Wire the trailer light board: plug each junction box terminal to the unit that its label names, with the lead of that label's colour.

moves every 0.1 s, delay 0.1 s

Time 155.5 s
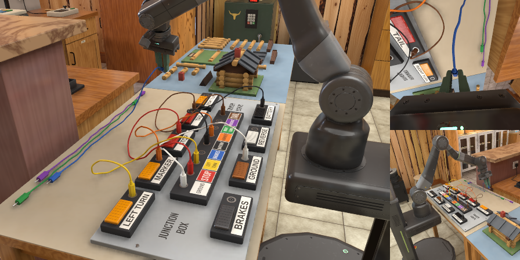C527 R474589533498597526408488538014e542484472

R521493443480503509500
R521495442479503509500
R522496441478502509500
R522498442478502508500
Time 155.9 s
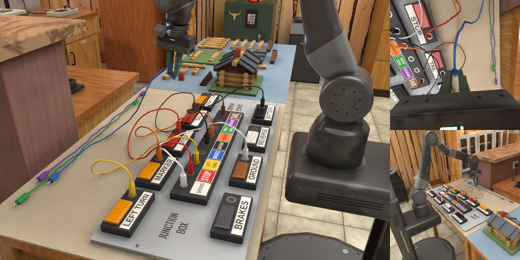C527 R484587509485599497412488545014e557476465

R522500443479502508500
R522504443479502508500
R522508443478501507500
R520514445479501506500
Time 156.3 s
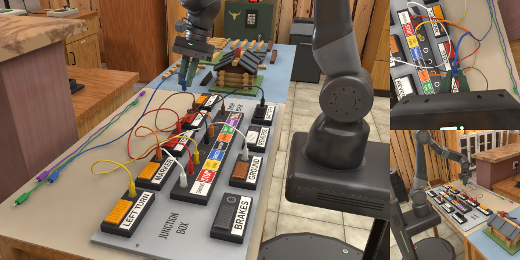C527 R494588484473591467414493551014e566472462

R519520448482501506500
R517528455486501504500
R514534462491500503500
R509537473495500501500
